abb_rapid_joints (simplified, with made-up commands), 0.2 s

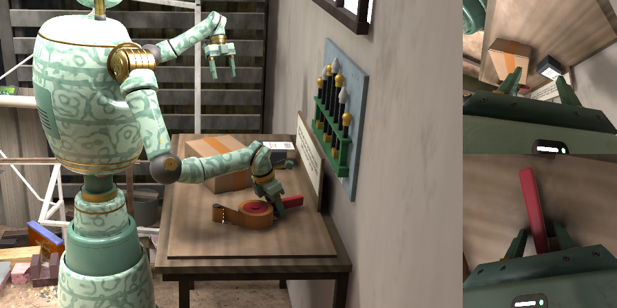R joints -3 37 9 95 61 -84 27, 409 -480 833, 38 -4 -93, -11 -99 0, 55. L joints 70 9 -28 62 115 -144 -6, 579 103 1113, -5 -41 -91, 99 -11 0, 70. Torso joints 403. Base. Camera -629 -1765 1693, 51 77 -38, 84 -55 2
T_ROB_R: MoveAbsJ [-3.0,36.9,9.3,95.5,60.9,-83.7,26.7], v10, fine, tool0;
T_ROB_R: g_MoveTo 54.7;
T_ROB_L: MoveAbsJ [70.0,8.5,-27.5,62.2,115.2,-143.9,-5.6], v10, fine, tool0;
T_ROB_L: g_MoveTo 69.8;
Set_torso [403.0];
Set_base [0.0,0.0,0.0];

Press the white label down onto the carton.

T_ROB_R: MoveAbsJ [-3.0,36.9,9.3,95.6,60.9,-83.8,26.7], v10, fine, tool0;
T_ROB_L: MoveAbsJ [69.6,7.4,-25.5,62.1,114.7,-146.3,-4.4], v40, fine, tool0;
